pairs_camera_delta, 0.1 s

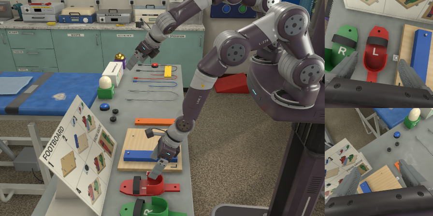R -112 -193 1118, -57 54 62, 44 -43 79, 91. L -31 212 975, -48 76 44, 2 -49 87, 94. Base. Camera 1571, 0 -87 -49

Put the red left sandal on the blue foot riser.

R: position x=+0 y=+0 z=+0 rotation rx=+0.1 ry=+0.0 rz=+0.0 | L: position x=-1 y=+5 z=+1
